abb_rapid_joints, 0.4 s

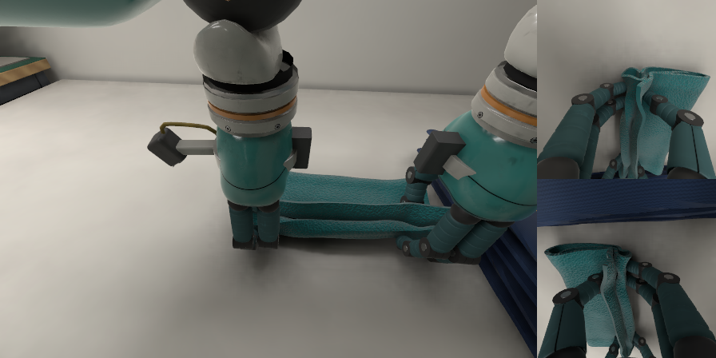R joints 75 55 -82 123 -115 75 87, 369 -137 819, 12 2 -99, -99 0 -12, 16, tips 0 -28 146, 12 7 147, -12 3 148. L joints 71 35 -73 113 61 -89 -88, 366 34 819, 12 -1 -99, 99 1 12, 20, tips 0 31 146, 12 -8 147, -12 -5 148. Torso joints 476. Base. Head 6 40. Camera 192 9 1039, 76 8 -64, 10 -99 0
T_ROB_R: MoveAbsJ [75.3,55.5,-82.2,122.8,-115.4,75.3,87.0], vmax, fine, tool0;
T_ROB_R: g_MoveTo 15.9;
T_ROB_R: Set_thumb [0.0,-28.0,145.9];
T_ROB_R: Set_index [11.5,6.6,147.5];
T_ROB_R: Set_middle [-11.5,3.5,147.7];
T_ROB_L: MoveAbsJ [71.4,34.8,-73.0,113.4,60.6,-89.5,-87.9], vmax, fine, tool0;
T_ROB_L: g_MoveTo 20.2;
T_ROB_L: Set_thumb [0.0,31.2,145.6];
T_ROB_L: Set_index [11.5,-7.6,147.1];
T_ROB_L: Set_middle [-11.5,-4.7,147.5];
Set_torso [476.3];
Set_base [0.0,0.0,0.0];
Set_head [5.8,40.1];

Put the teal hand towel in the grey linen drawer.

T_ROB_R: MoveAbsJ [75.2,55.4,-82.3,122.4,-115.1,75.2,86.7], vmax, fine, tool0;
T_ROB_R: g_MoveTo 0.0;
T_ROB_R: Set_thumb [0.0,-2.2,136.4];
T_ROB_R: Set_index [11.5,-12.9,137.5];
T_ROB_R: Set_middle [-11.5,-16.2,137.3];
T_ROB_L: MoveAbsJ [71.3,34.8,-73.0,112.9,60.8,-89.4,-88.3], vmax, fine, tool0;
T_ROB_L: g_MoveTo 10.3;
T_ROB_L: Set_thumb [0.0,24.8,144.2];
T_ROB_L: Set_index [11.5,0.0,144.8];
T_ROB_L: Set_middle [-11.5,3.8,144.6];
Set_base [0.1,0.0,0.0];
